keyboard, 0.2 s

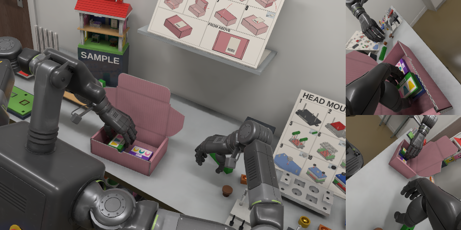R 210 705 739, 9 98 15, -84 0 54, 46, tips 15 17 124, 21 78 126, 4 78 126, -13 78 122, -27 80 109. L -93 753 871, 9 97 23, -92 0 38, 45, tips 16 -16 124, 21 -76 125, 4 -76 125, -12 -75 122, -27 -72 109. Base. Camera 793, 7 58 81, 99 -13 0

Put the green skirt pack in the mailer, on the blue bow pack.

L> x1 thumb 0 10 1 index 0 -5 0 middle 0 -5 1 ring 1 -2 0 little 0 -1 0
